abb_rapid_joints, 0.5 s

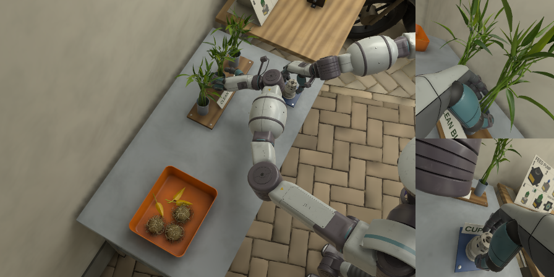R joints 120 74 -103 120 -131 65 -102, 681 -373 83, -1 5 -100, 95 -32 -2, 59, tips 21 19 153, 29 99 154, 6 98 154. L joints 99 -3 -82 65 0 -87 161, 957 -209 126, 82 -30 -49, -35 -94 -1, 48, tips 21 -23 153, 33 -91 155, 9 -91 154. Torso joints 403. Base. Camera 426 689 1598, 24 -37 -90, -82 -57 2
T_ROB_R: MoveAbsJ [120.1,73.7,-103.2,120.3,-131.3,64.8,-102.2], vmax, fine, tool0;
T_ROB_R: g_MoveTo 59.3;
T_ROB_R: Set_thumb [21.1,18.5,153.0];
T_ROB_R: Set_index [29.5,98.9,154.4];
T_ROB_R: Set_middle [5.7,97.6,154.4];
T_ROB_L: MoveAbsJ [98.8,-3.5,-82.3,64.9,-0.2,-87.4,161.0], vmax, fine, tool0;
T_ROB_L: g_MoveTo 47.6;
T_ROB_L: Set_thumb [20.9,-23.2,153.0];
T_ROB_L: Set_index [33.4,-91.2,155.0];
T_ROB_L: Set_middle [9.0,-91.3,154.5];
Set_torso [403.0];
Set_base [0.0,0.0,0.0];

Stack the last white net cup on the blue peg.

T_ROB_R: MoveAbsJ [123.6,74.7,-99.8,121.3,-125.8,69.0,-106.0], vmax, fine, tool0;
T_ROB_R: g_MoveTo 80.4;
T_ROB_R: Set_thumb [21.2,8.1,153.0];
T_ROB_R: Set_index [29.5,109.3,154.4];
T_ROB_R: Set_middle [6.3,107.6,154.4];
T_ROB_L: MoveAbsJ [97.1,0.8,-80.7,76.8,-1.7,-94.8,159.7], vmax, fine, tool0;
T_ROB_L: g_MoveTo 69.5;
T_ROB_L: Set_thumb [21.0,-12.6,153.3];
T_ROB_L: Set_index [33.4,-101.9,154.8];
T_ROB_L: Set_middle [9.0,-103.2,154.4];
Set_base [0.0,-0.1,0.0];
